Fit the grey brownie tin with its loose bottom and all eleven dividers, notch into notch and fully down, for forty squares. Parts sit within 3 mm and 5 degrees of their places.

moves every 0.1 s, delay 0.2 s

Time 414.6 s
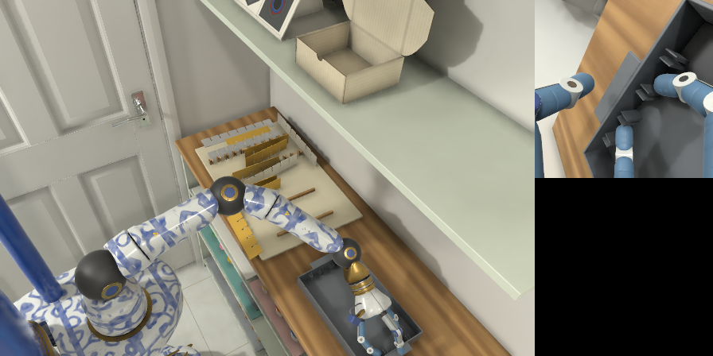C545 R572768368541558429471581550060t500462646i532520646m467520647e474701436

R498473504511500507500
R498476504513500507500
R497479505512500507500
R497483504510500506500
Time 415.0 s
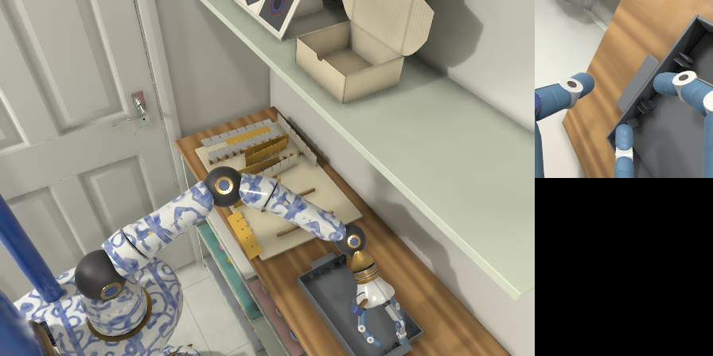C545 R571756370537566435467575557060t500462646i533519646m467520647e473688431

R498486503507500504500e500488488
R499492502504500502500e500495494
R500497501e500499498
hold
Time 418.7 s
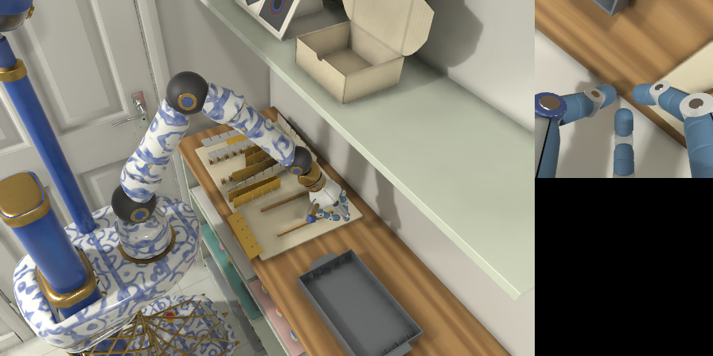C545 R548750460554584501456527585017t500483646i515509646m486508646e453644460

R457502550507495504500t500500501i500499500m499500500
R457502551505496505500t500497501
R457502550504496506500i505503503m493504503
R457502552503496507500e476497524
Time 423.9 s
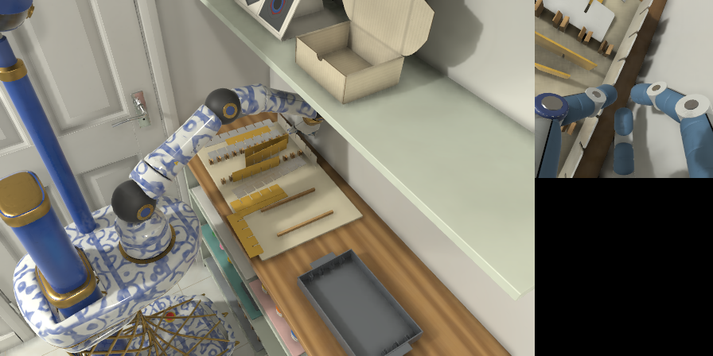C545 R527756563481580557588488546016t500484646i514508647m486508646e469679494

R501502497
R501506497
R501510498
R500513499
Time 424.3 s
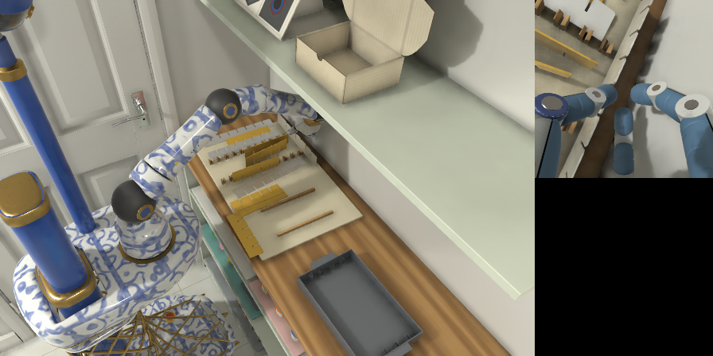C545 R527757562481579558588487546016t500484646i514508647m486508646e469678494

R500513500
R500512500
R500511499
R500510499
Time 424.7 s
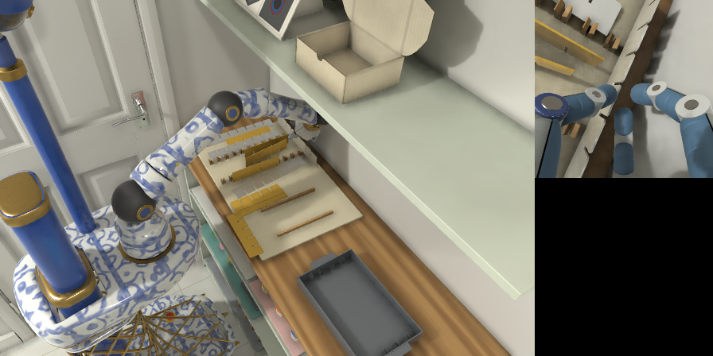C545 R527761562481579558588488546016t500484646i514508647m486508646e470681494

R500508500
R500506500
R500504500
hold
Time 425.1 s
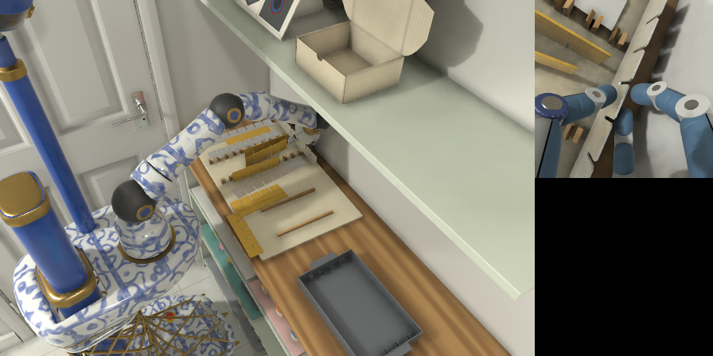C545 R527766562481579558588488546016t500484646i514508647m486508646e471682495

hold
Rt500502500i497499500m502499500
Rt500504500i495498500m504498500
R500500500i495497500
Rt500504501i495497500m504498500
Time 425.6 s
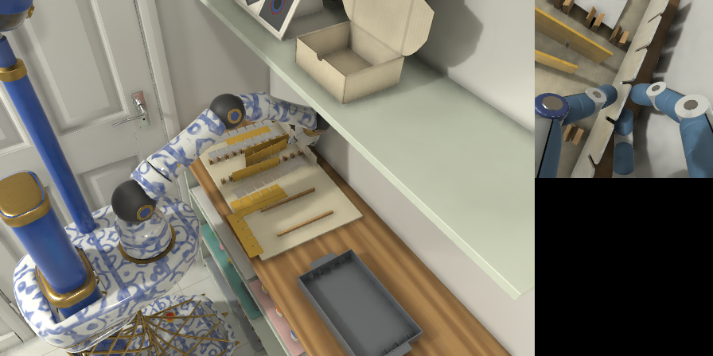C545 R527767562481579558588488546014t500485646i513508647m487507646e471683495

Rt500504501i495497500m504498500
Rt500499500i495497499m504498500
Ri495496499m504497500
Rm504497500
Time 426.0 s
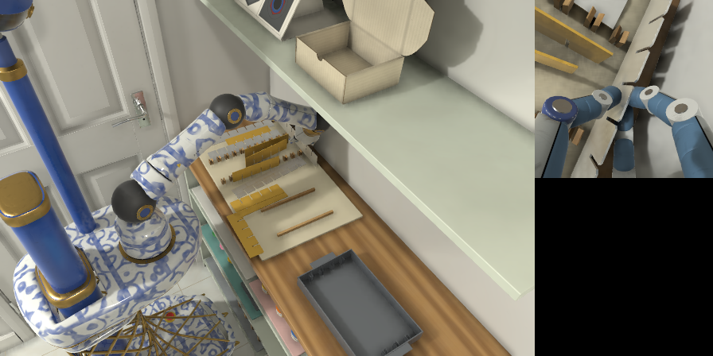C545 R527767562481579558588487546004t500489647i508506648m492505647e471683495

Rt500508497i492495495m507496496
Rt500515494i485491489m514493490
Rt500519491i479488484m519490485
hold
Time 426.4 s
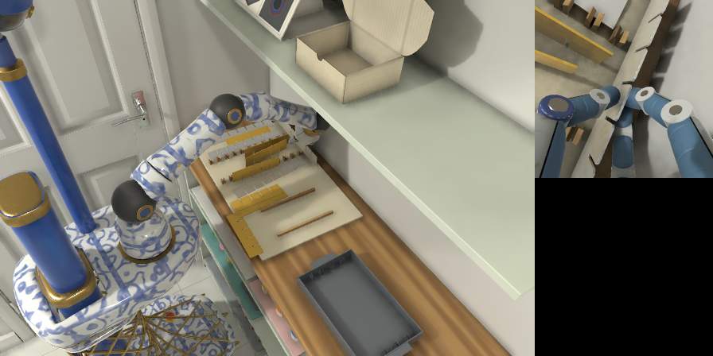C545 R527767562481579558588488546001t500489646i506503647m493503647e471683495

hold
R500493500
R500485500e495494501
R500475499
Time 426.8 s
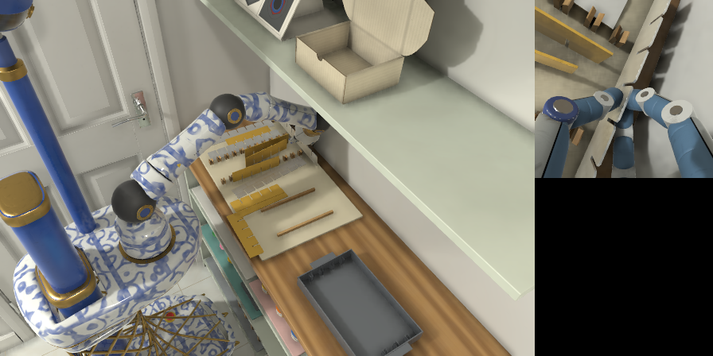C545 R527767562481579558588488546000t500491646i505504647m494503646e471683495

R499467498
R497461489
R494461477500501500500
R490474459500508500500
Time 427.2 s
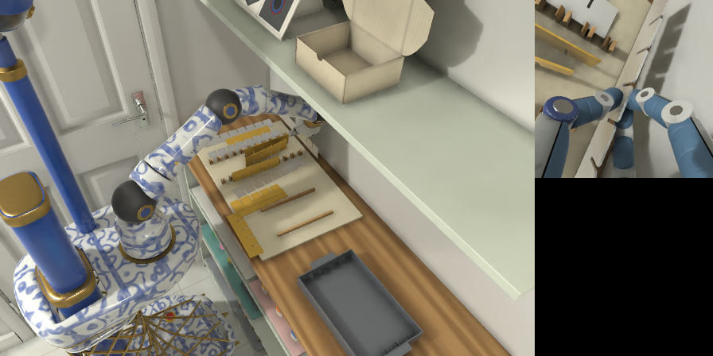C545 R527756561482579558588487546000t500491646i505504647m494503646e469679494

R485489444500517501500e471450477
R482497438500524501500
R483499439499528502500
R485501442499530502500
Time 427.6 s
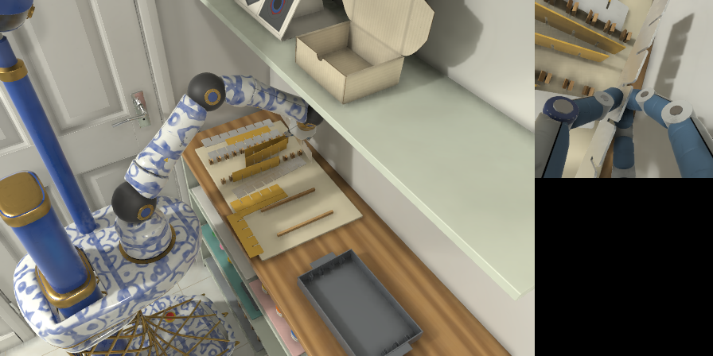C545 R523747543491579561594487530000t500491646i505504647m494503646e461661487

R487501444499530502500
R494501446499530502500
R504501448499531502500
R513501451499531502500
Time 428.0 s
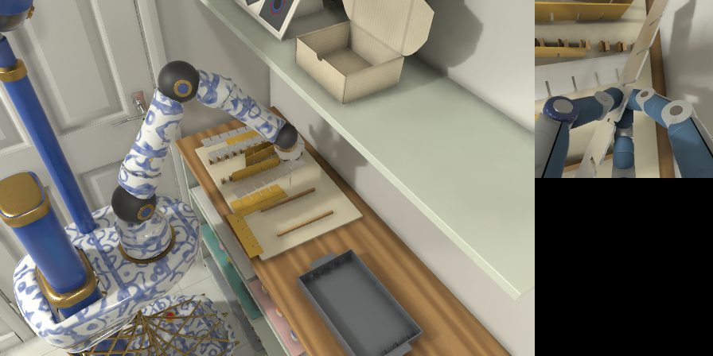C545 R517747520515579560599489489000t500491646i505504647m494503646e448645475

R517500454500530502500
R518500455500530501500
R519500456500531501500e494496497
R518500457500531501500
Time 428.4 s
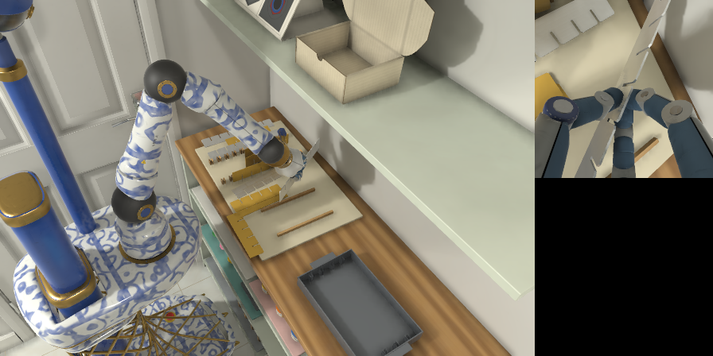C545 R523747500537579549585492448000t500491646i505504647m494503646e442640467

R519500458500531500500
R518500458501531500500
R518500458501530500500
R519500459500530500500
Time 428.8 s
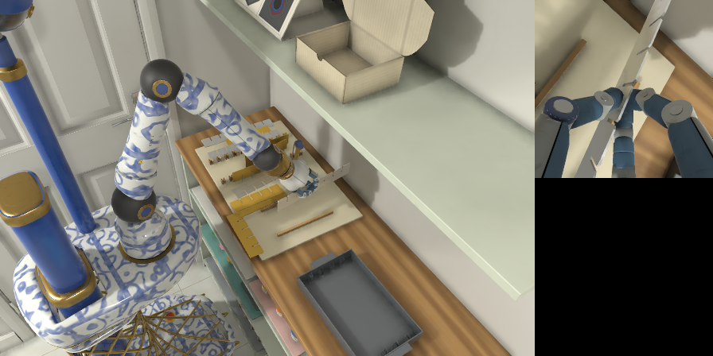C545 R530747484552579531560492420000t500491646i505504647m494503646e440639466

R520499459500531500500
R521499459501531500500e510508513
R522500458501530499500
R522500459501530499500
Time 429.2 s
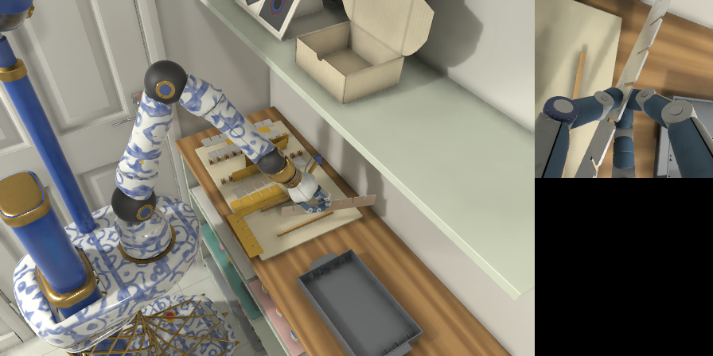C545 R538747466560580508521494402000t500491646i505504647m494503646e442640466

R522499458500531499500
R522498457500530499500
R523499456500530499500
R524500453500530499500
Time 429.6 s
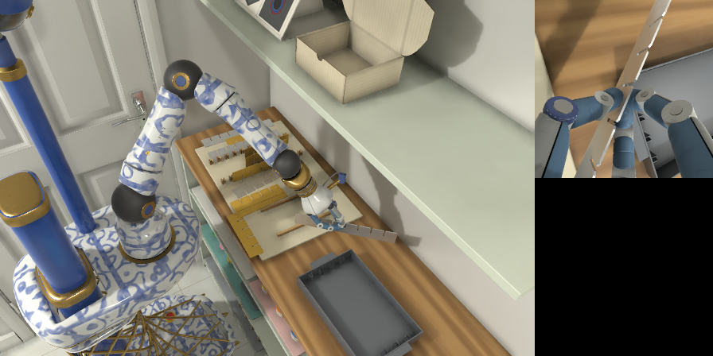C545 R547747445557580480472496404000t500491646i505504647m494503646e449650484

R524500452500530499500
R523500452500529499500
R522502454500526498500
R518508462500522498500
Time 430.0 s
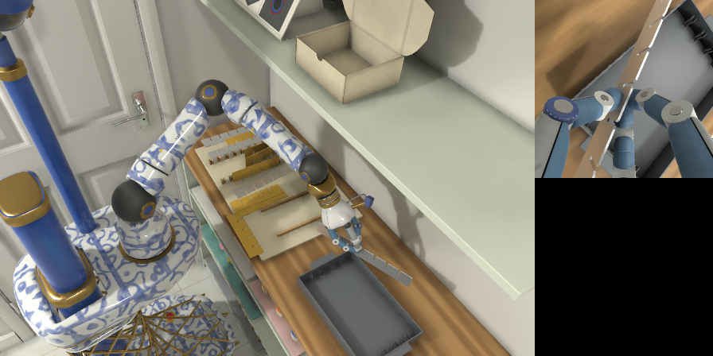C545 R556747424544580458434496425000t500491646i505504647m494503646e463673497

R514514472500518499500
R508517485500512499500
R503516494500506499500
R500509499
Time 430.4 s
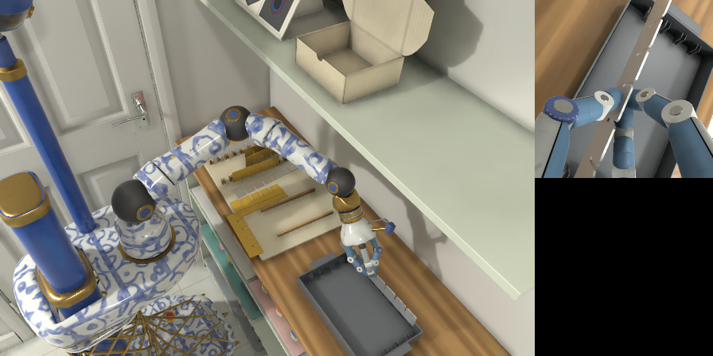C545 R563751410530579447415497448000t500491646i505504647m494503646e477691492

R499503500
hold
hold
R500501501498499501500
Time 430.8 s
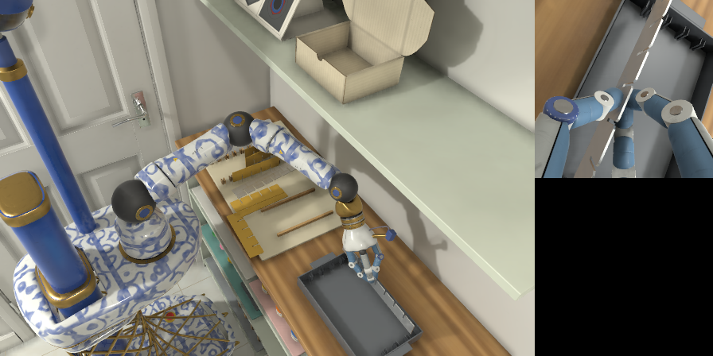C545 R563754409529579446413498450000t500491646i505504647m494503646e479695491

R500502501497498503500
R500503502498499503500
R499504502501500502500
R499506501503500502500
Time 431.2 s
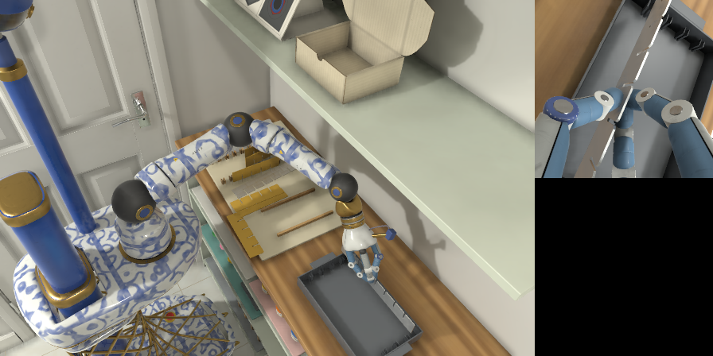C545 R563755409528578444414494449000t500491646i505504647m494503646e479696491

R500506500e503503497
R501505499
R501503499
R501502497
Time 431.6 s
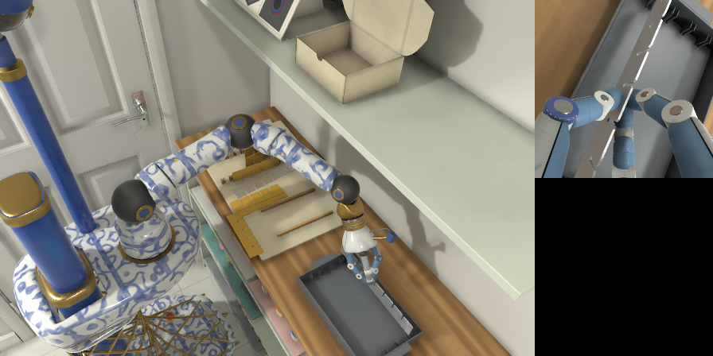C545 R563757410526580446414494449000t500491646i505504647m494503646e480696490

R502501495
R502502496
R501505498499500499500
R500508501498500499500
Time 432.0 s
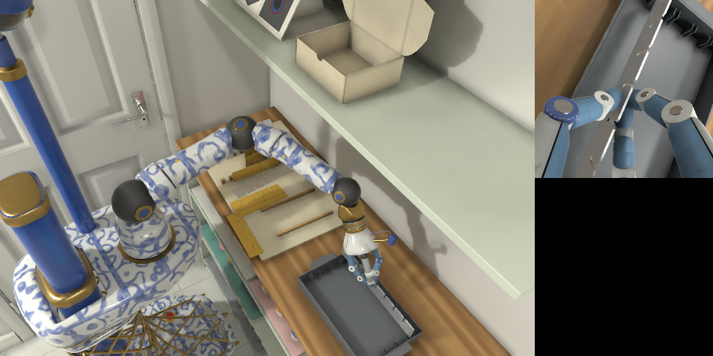C545 R564758408526580446414494449000t500491646i505504647m494503646e481697489

R498510502498500499500
R498512502498500499500
R498513502
R499512502499500499500
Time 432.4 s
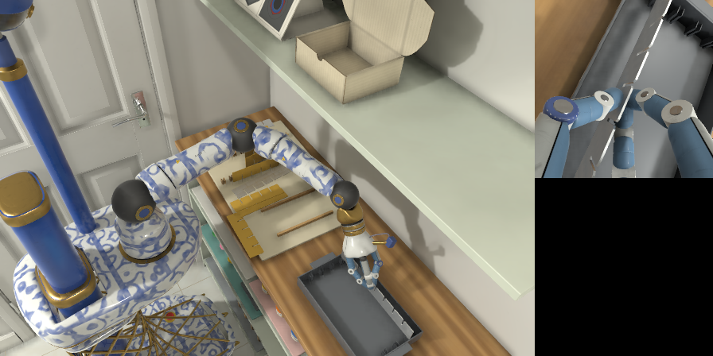C545 R564761408527579445414493449000t500491646i505504647m494503646e481700490

R499510502
hold
hold
hold
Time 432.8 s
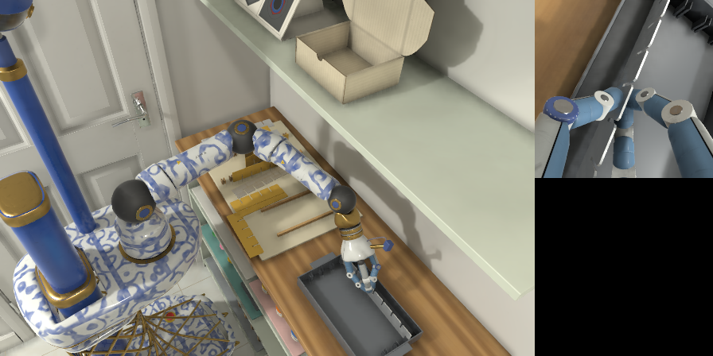C545 R563766409528578443414494449000t500491646i505504647m494503646e481703491

R500501501t500512493i485491489m514492490
Rt500504498i495497497m505497497
R499500501t500499500i501500500m499500500
Rt500499500i501500500m499500500
Rt500499500i501500500m499501500
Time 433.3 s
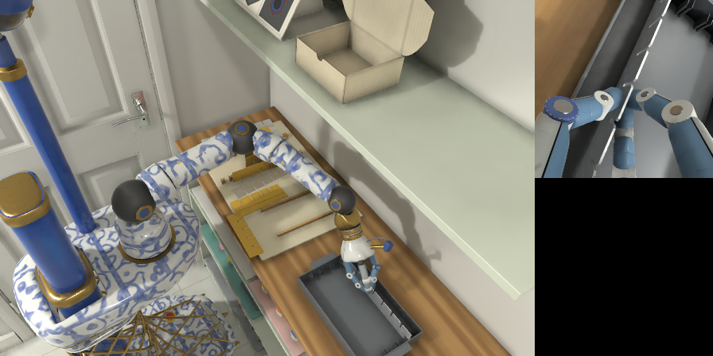C545 R563767409528578443414494449000t500490646i505504647m494504646e481703491

Rt500498499i502501499m498501499
Rt500495499i506503499m495503499
Rt500494500i507503500m495503500
Rt500497500
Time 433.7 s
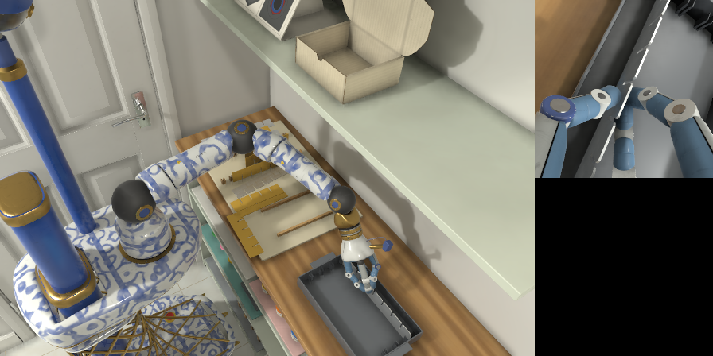C545 R563767409528578444414494449004t500488647i507505647m492505646e481703492

Ri503501500m497502501
Rt500501500
hold
R499500499
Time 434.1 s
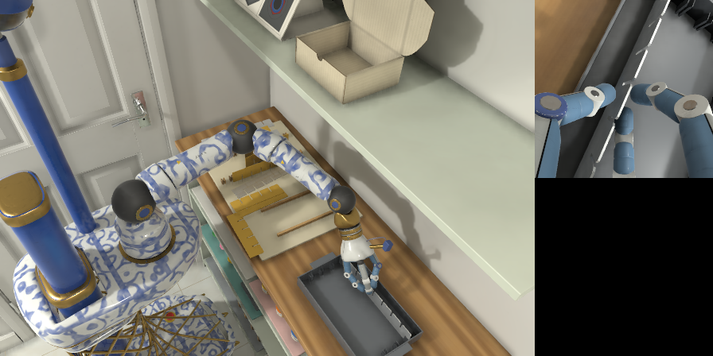C545 R563767409528578444414494449016t500483646i514508647m487507646e481703492

hold
hold
hold
hold
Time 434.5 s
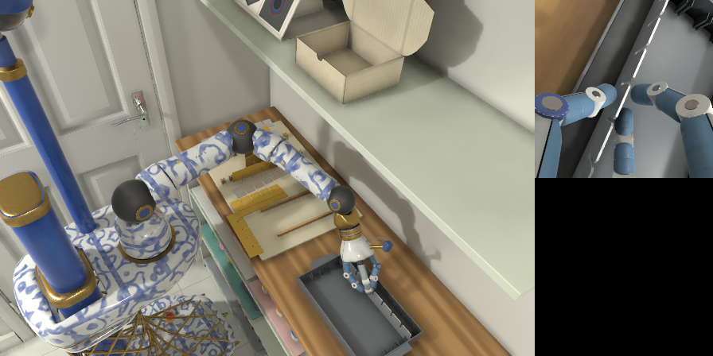C545 R563767409528578444414494449016t500484646i514508646m486508647e481703492

hold
R500498500t500499500i501501500m499500500
R500492500t500494500i505503500m495503500
R500485501500499501500m495503500
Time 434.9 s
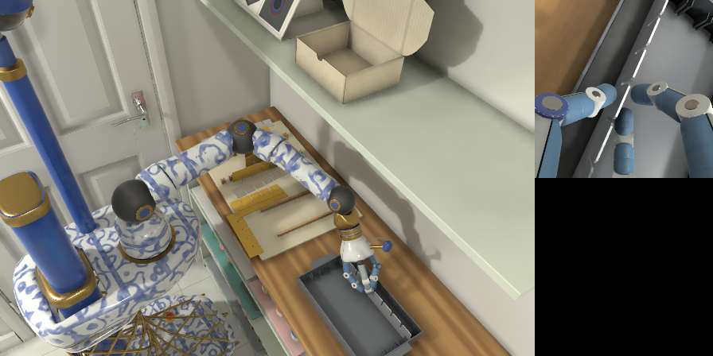C545 R563767409528578444414494449016t500484646i514508646m486508647e481703492

R498477504502495502500
R496472510504489502500
R492476522506483503500e483458503
R488484534507478503500
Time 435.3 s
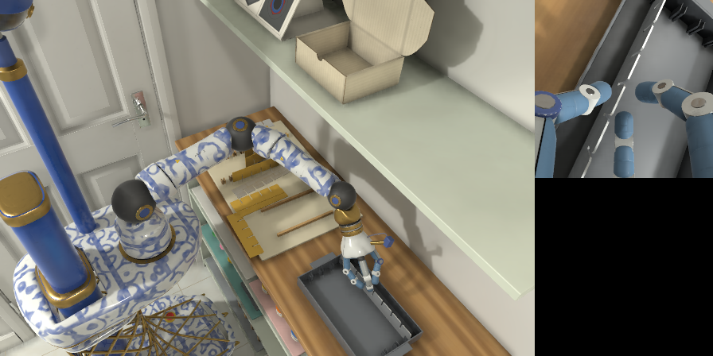C545 R563761410528579445416493447026t500478646i518510646m482511647e480698491

R486492541507474502500
R485496543507472501500
R485499543506471500500
R485499543504470499500
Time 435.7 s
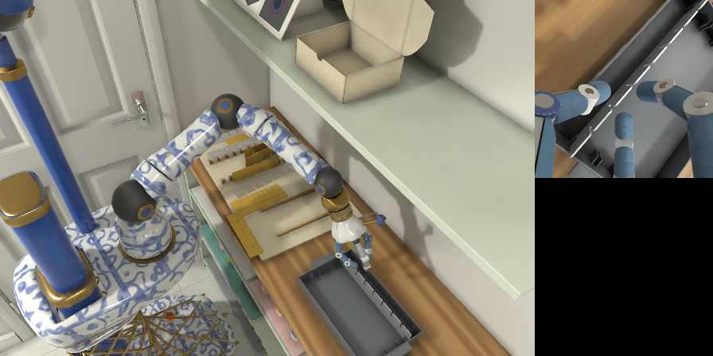C545 R560754420538583460432496427028t500478646i519511646m481511647e471678492

R485499542502470498500e478458473
R486499542500470498500e481466473
R486500542497470498500e484474477
R486500542495470498500e485481483
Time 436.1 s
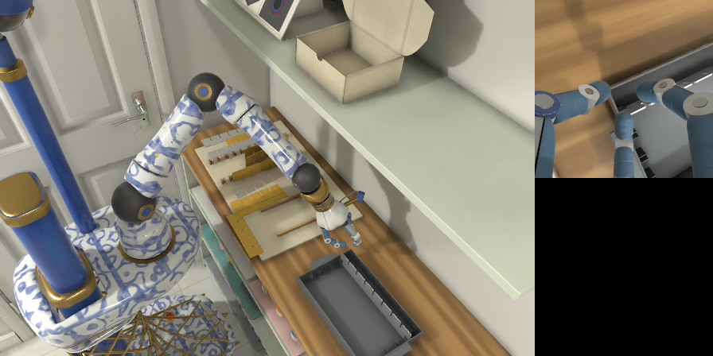C545 R553754441552585488473503404028t500478646i519511646m481511647e460658483

R486500542492470498500e486487493
R487500543489471498500e487492500
R487500543488471498500
R487500543488472499500
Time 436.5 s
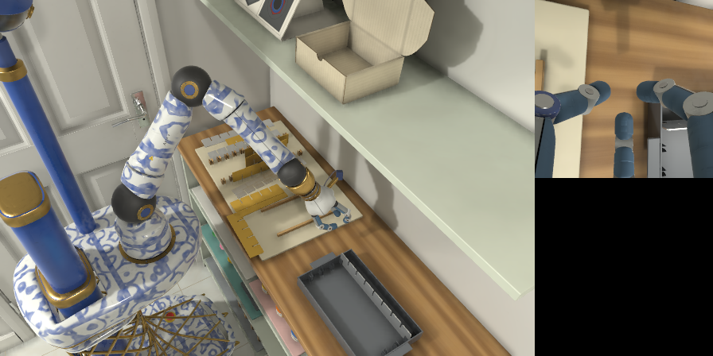C545 R548754460556583505515496401028t500478646i519511646m481511647e453650476

R487500542488472498500
R488500543488472497500
R487500543488472497500
R487500544487473498500
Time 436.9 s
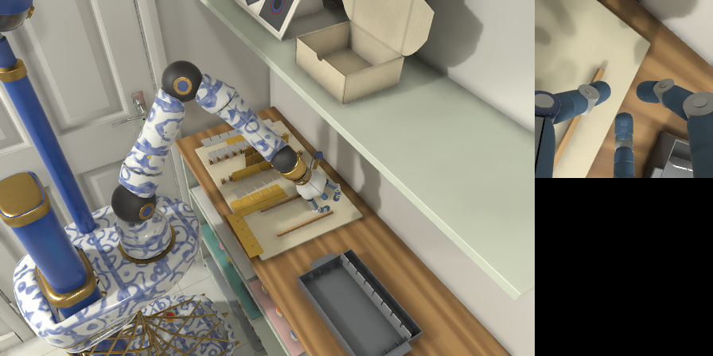C545 R542754478555583513552479417028t500478646i519511646m481511647e448647478

R487500544487473498500
R487500544486473498500
R487499545486474498500e485508525
R487499546485474497500e483510528
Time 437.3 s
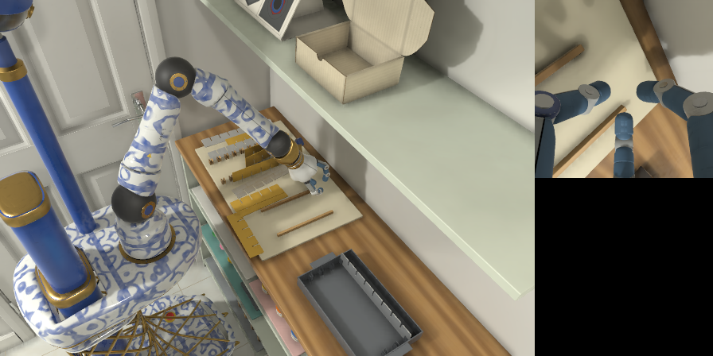C545 R537754496551584519578464449028t500478646i519511646m481511647e444647482

R486499548486474496500e483511525
R486500548486474496500e484511522
R485500548487475495500e486510519
R486501546489476495500e488509517
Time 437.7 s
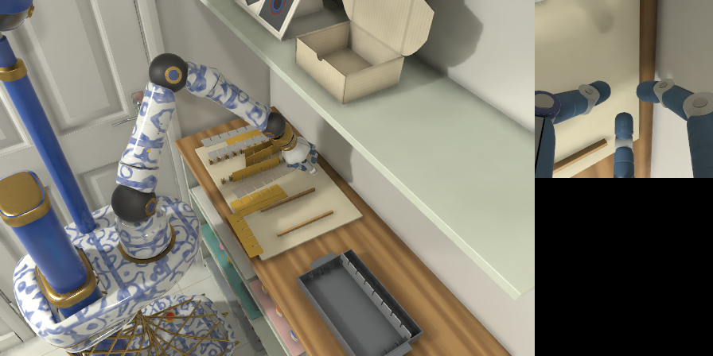C545 R531754515547586519588454490028t500478646i519511646m481511647e437651492

R488505538492480495500
R491511529494484495500
R495514517496489496500
R498515507497493498500
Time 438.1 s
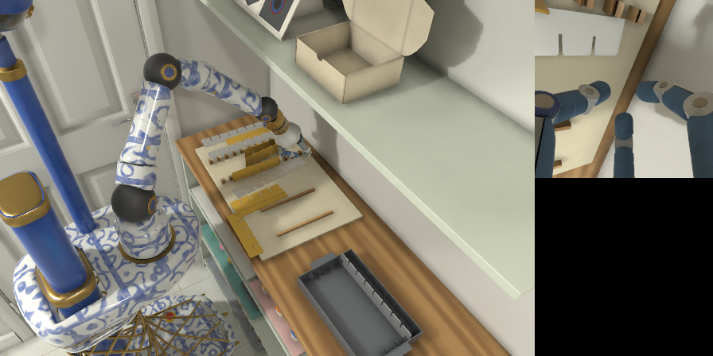C545 R526755533546586521582450527028t500478646i519511646m481511647e432655500

R499509501
R500503500
hold
hold
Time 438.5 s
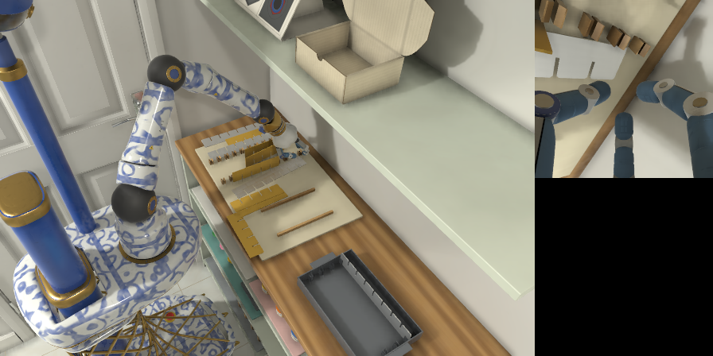C545 R524761538547586522576448539028t500478646i519511646m481511647e434657501

R500507500
R499514501
R499517500
R500515500
